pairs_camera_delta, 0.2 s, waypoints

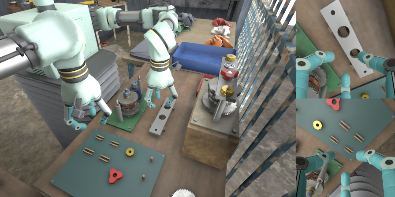R -162 61 452, 2 75 66, -97 -16 21, 44, tips 0 -30 146, 26 15 146, -26 15 146. L 44 11 600, 5 76 65, 92 21 -31, 47, tips 0 33 147, 27 -16 147, -27 -16 147. Base. Camera 494, -2 -75 -66

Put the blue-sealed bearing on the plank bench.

R: position x=+0 y=+0 z=+0 grip=+1 thumb thumb_x=+0 thumb_y=+1 thumb_z=+0 index index_x=-1 index_y=+0 index_z=+0 middle middle_x=+0 middle_y=+0 middle_z=+0 | L: position x=-32 y=-40 z=-25 rotation rx=+0.2 ry=-2.2 rz=-1.3 grip=-7 thumb thumb_x=+0 thumb_y=-4 thumb_z=+0 index index_x=-2 index_y=+1 index_z=+0 middle middle_x=+2 middle_y=+1 middle_z=+0 | base forward=+0 left=+0 turn_left=+0.0
